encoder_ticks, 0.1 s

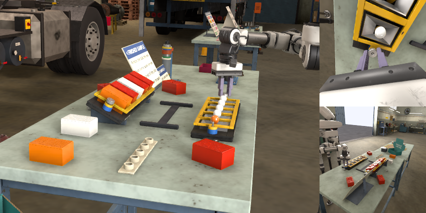R joints 86 90 -83 136 -86 95 -71, 559 -105 57, 1 0 -100, 86 52 0, 25. Torso joints 623. Base. Camera 464 1582 427, 20 -95 -25, -98 -21 4
3026,3067,1102,3593,1074,3128,1239,25,623,0,0,2048

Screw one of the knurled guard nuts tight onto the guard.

3028,3080,1097,3593,1080,3115,1529,17,623,0,0,2048
